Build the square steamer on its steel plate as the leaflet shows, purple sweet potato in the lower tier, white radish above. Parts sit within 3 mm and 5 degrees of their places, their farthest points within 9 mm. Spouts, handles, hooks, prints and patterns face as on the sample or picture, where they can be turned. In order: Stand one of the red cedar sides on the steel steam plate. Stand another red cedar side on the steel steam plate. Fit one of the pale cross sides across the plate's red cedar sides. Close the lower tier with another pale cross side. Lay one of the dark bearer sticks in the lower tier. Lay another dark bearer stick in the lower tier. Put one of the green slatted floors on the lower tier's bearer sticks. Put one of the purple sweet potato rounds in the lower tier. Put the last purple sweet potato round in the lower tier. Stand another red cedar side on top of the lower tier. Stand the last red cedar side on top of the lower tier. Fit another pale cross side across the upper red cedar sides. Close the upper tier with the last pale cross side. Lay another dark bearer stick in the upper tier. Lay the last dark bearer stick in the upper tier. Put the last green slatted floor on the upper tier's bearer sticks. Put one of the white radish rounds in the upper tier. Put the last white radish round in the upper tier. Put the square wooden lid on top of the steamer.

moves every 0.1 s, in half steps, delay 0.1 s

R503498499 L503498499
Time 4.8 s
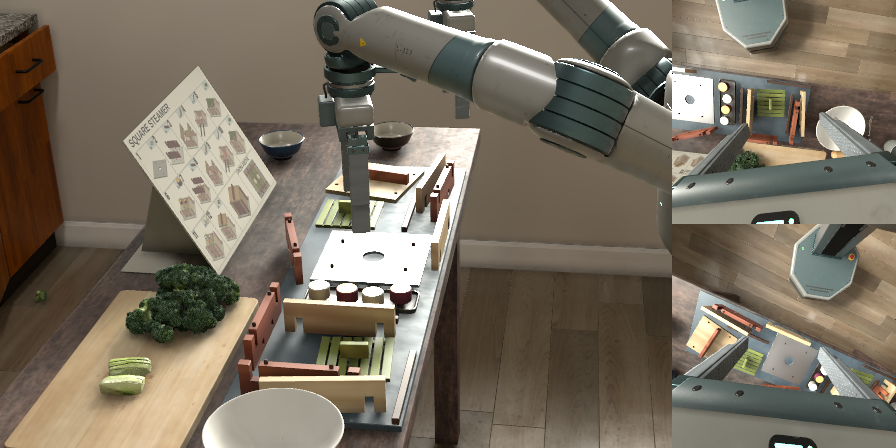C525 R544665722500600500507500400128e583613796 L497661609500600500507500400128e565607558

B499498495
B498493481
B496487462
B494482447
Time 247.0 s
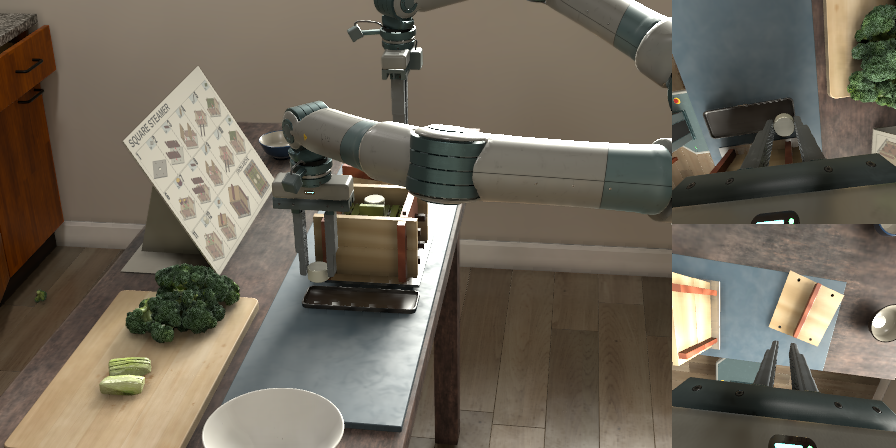C525 R522698777500600500521500598020e597630817 L480716674500600500402500521036e530641605

L523382523e512442522
L533388534e512440532
L550410551
L563436567
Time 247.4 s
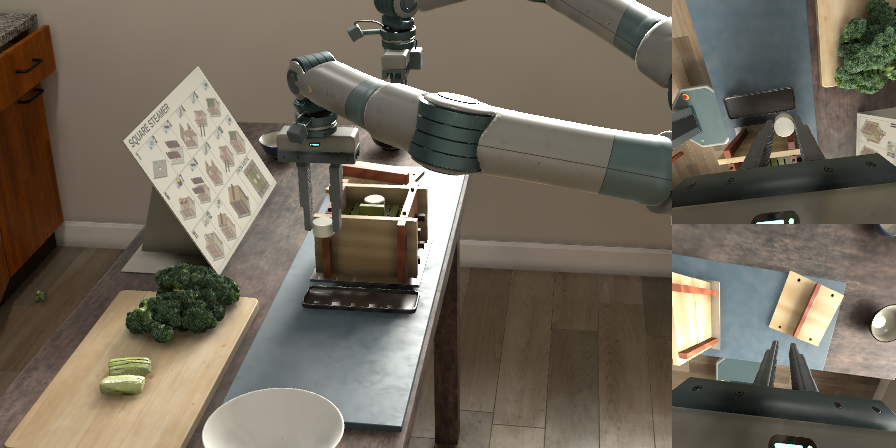C525 R522698777500600500521500598020e597630817 L485697680500600500402500521036e533630608

L574468579
L576492580e501488552
L570512571e499496548
L559518559e499502540
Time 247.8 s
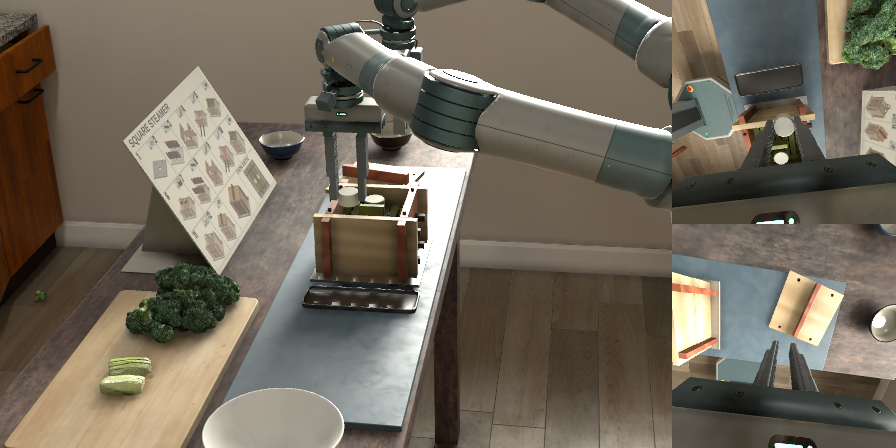C525 R522698777500600500521500598020e597630817 L497694694500600500402500521036e533626616

L539524539e497510529
L524526521
L510520507
hold
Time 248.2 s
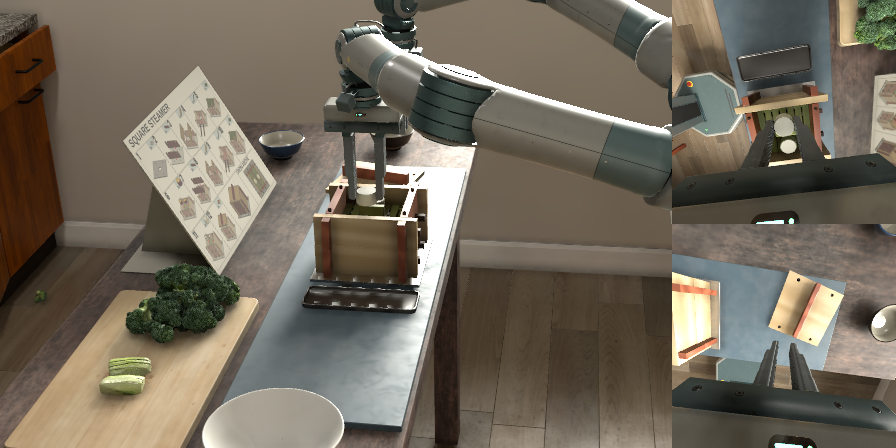C525 R522698777500600500521500598020e597631817 L503698699500600500402500521036e533627619

hold
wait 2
L504500498500498500500
L502502497
L502512497
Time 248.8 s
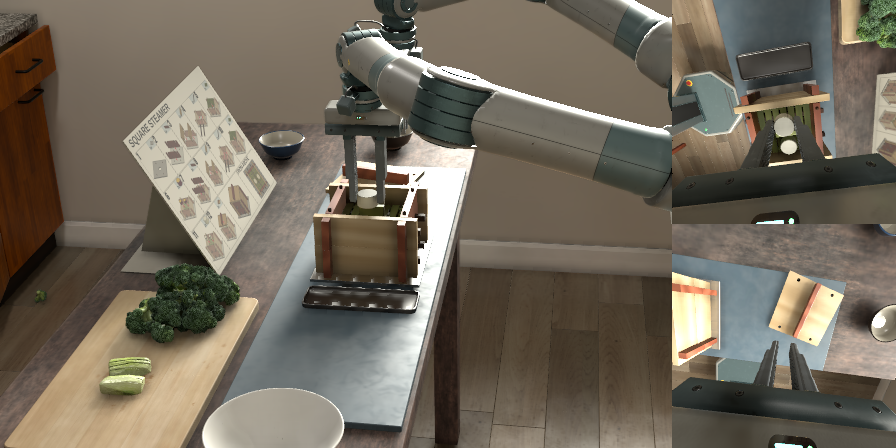C525 R522698777500600500521500598020e597631817 L503699699500600500402500521036e533628620

L501522498
L501532498
L501536498
L502534497
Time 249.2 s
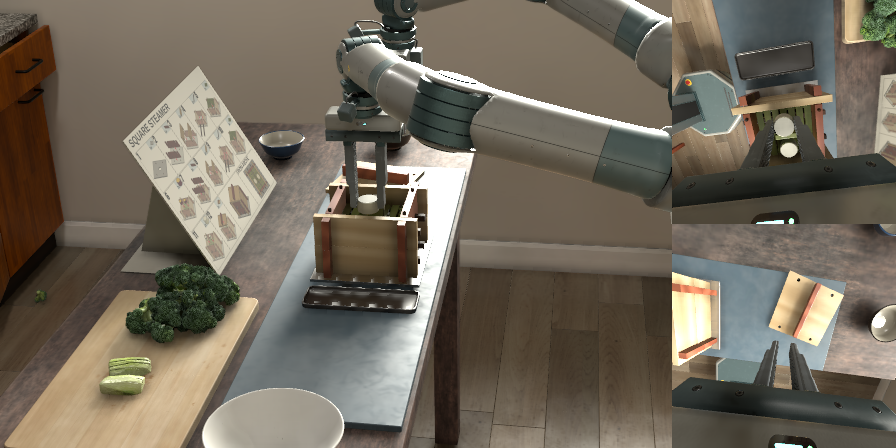C525 R522698777500600500521500598020e597631817 L503703699500600500402500520036e532631620

L502530497
L502522497
L501514498
L501508498
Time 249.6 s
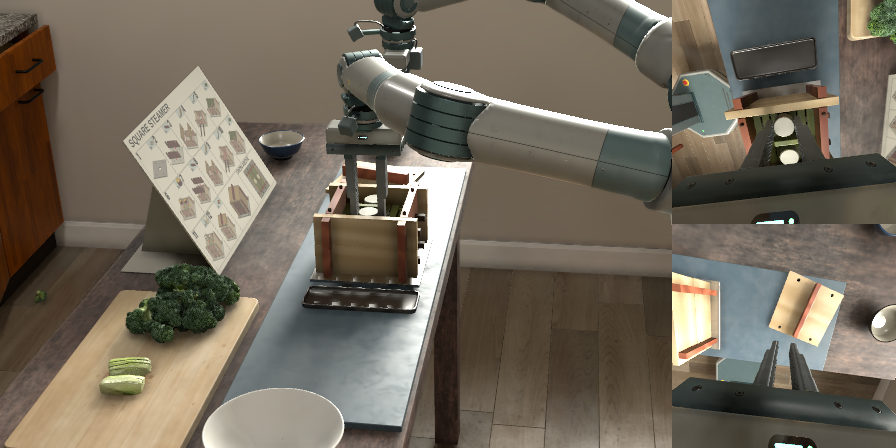C525 R522698777500600500521500598020e597631817 L503709699500600500402500520036e531633619

hold
hold
hold
L502498497500500500510
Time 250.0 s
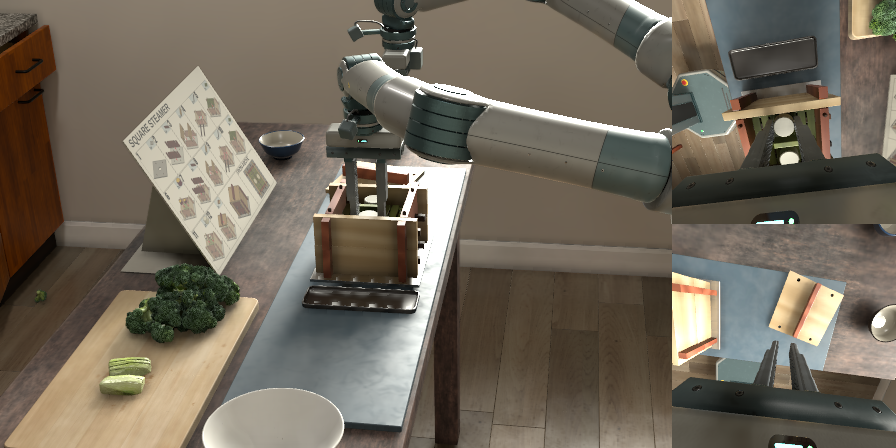C525 R522698777500600500521500598020e597631817 L503709699500600500402500520036e531634619

hold
hold
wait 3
L501476498e503490502
L501456496502496501500e506476502
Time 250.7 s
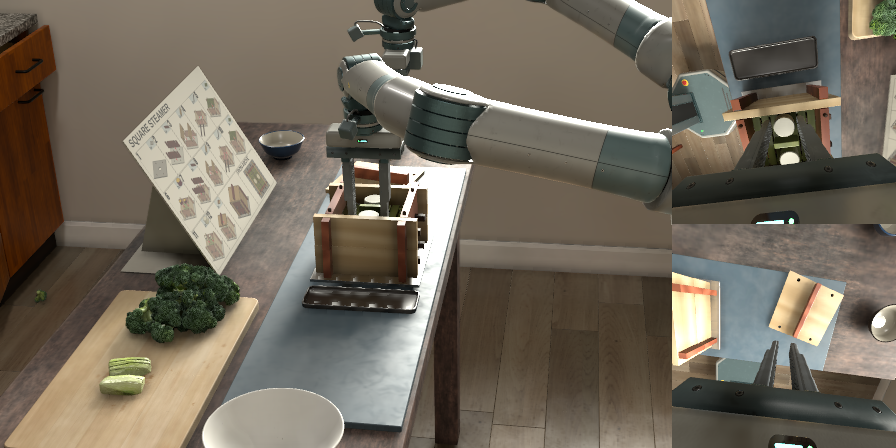C525 R522698777500600500521500598020e597631817 L503709699500600500402500520046e531633619

L499440480502486501500e509468487
L498442460500472500500e510468471
L495454443500462500500e509476458
L491470438500458500500e509482455
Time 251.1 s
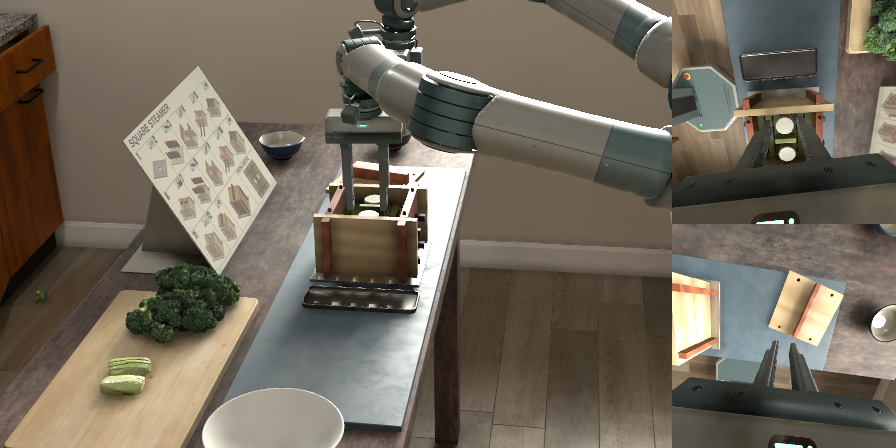C525 R522698777500600500521500598020e597630817 L502699694500600500400500507046e533627615

L490484436500456500500e508488452
R500500500500502500504 L489488434500454500500
R493510510500506500500 L492492434500454500500
R484522520500510500500 L492492434500454500500
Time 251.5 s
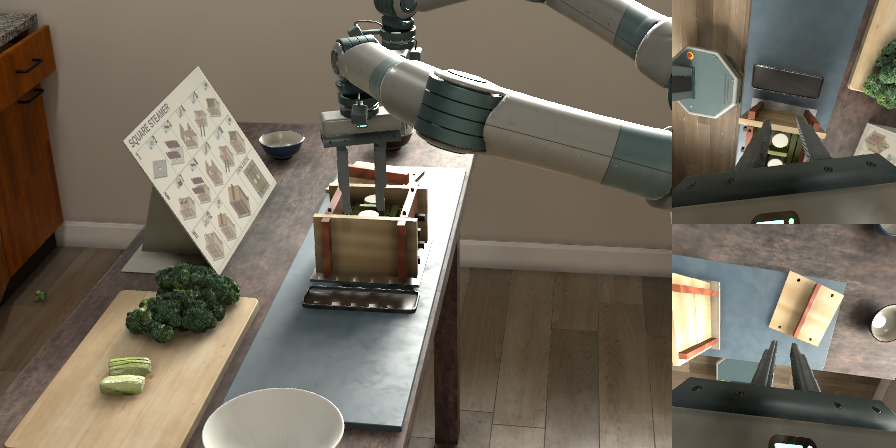C525 R521698778500600500522500598024e597631817 L500697683500600500402500480046e535625605

R473538533500514500500 L492492434500454500500
R465548541500518500500 L490492436500454500500
R461558551500522500500 L489494434500454500500e512492457
R459562554502524501500 L490494436500454500500
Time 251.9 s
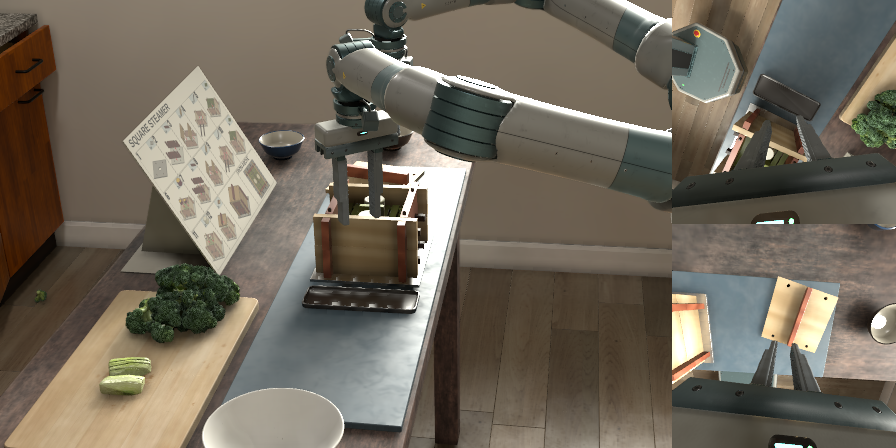C525 R516706785501600500531500595024e594636817 L498696672499600500411500453046e537624596

R462562549501522503500 L492492434500456500500
R468558541501518503500 L492492434501454498500
R478550526502512501500 L492492434499454497500
R487540515502506501500 L492494434498454499500
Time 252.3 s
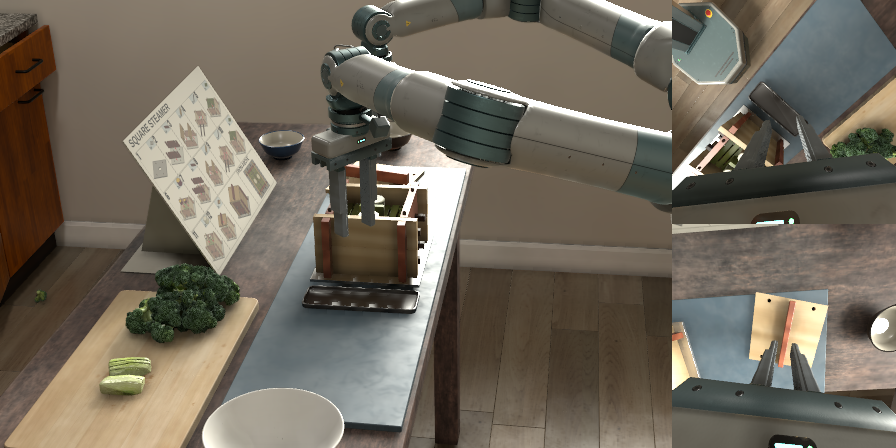C525 R509717792500600499542500591024e591642816 L496695661500600501428500431046e540623587

L492492434500456500500e515494464
R501508503 L492492437500456500500
R503500499 L492492437500454500500
L492494437500454500500
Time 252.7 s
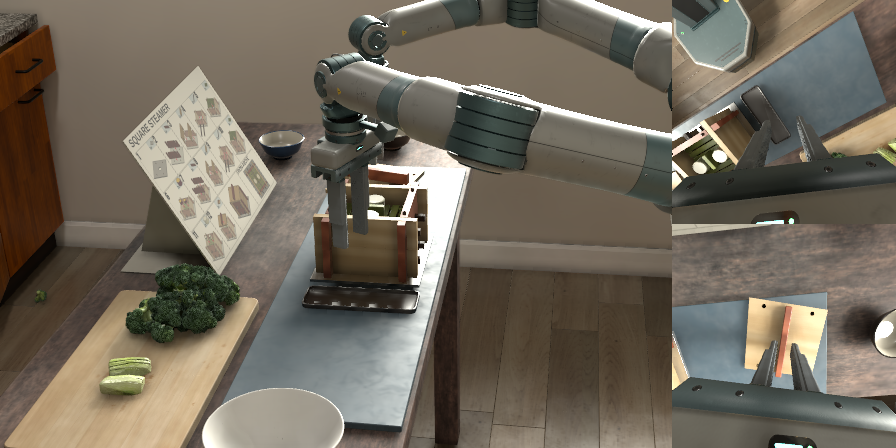C525 R509720793500600500543500590024e591643816 L494694650500600500449501414046e543621580

L490494436500454500500
L490498436500456500500
L493510449499464502500
L496522463499474502500
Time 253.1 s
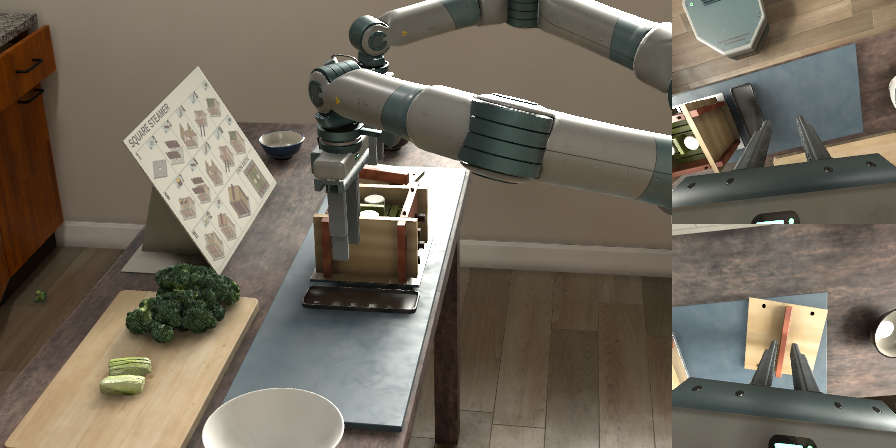C525 R508720793500600500543500590024e591643816 L492694639500600501473501404046e546622572

L499520480
L501512491
Le496498509
hold
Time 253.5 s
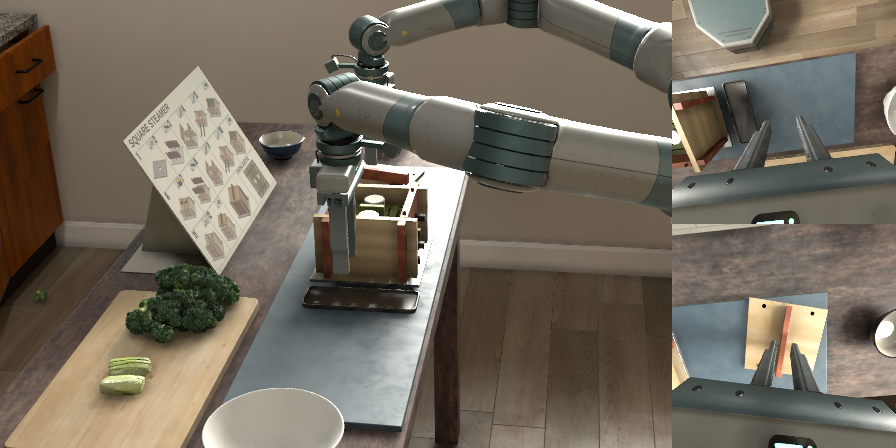C525 R508720793500600500543500590024e591643816 L492697637500600500479500402046e547623571

hold
L503496499500500500500
hold
L501498498
R501498498
hold
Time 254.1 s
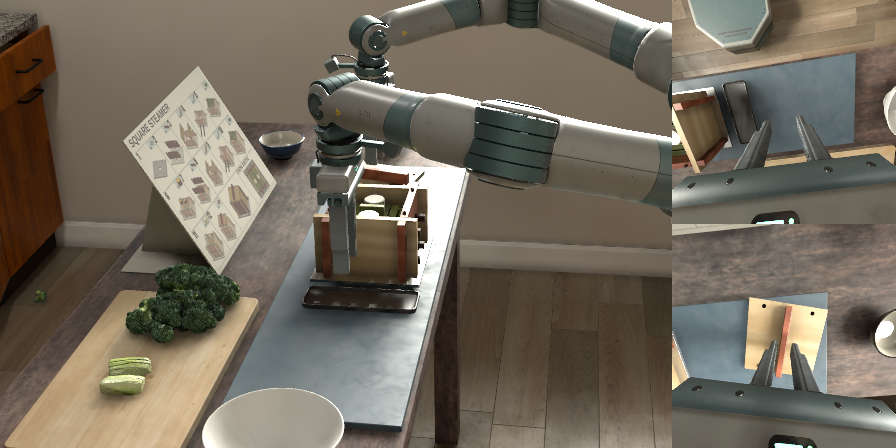C525 R508720793500600500543500590024e591643816 L492697637500600500479500402046e547623571

hold
R502506497
R502518497
R502532497
R503540499
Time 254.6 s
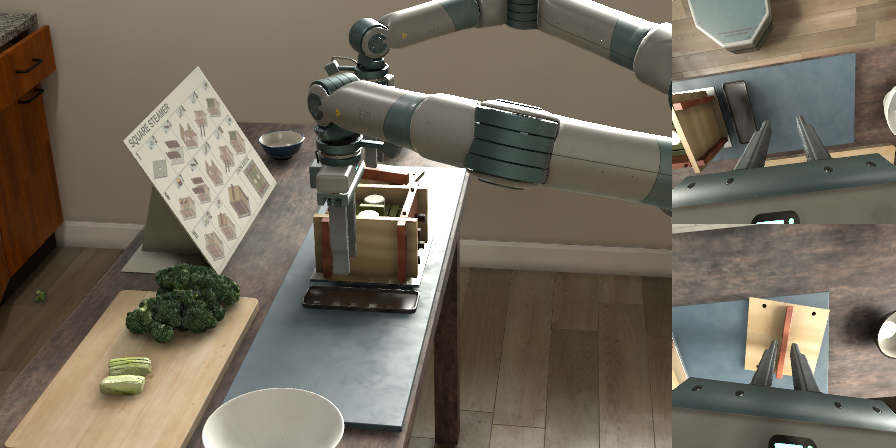C525 R508723793500600500543500590024e590645816 L492697637500600500479500402046e547623571

R503538499
R503530499
R503516499
hold
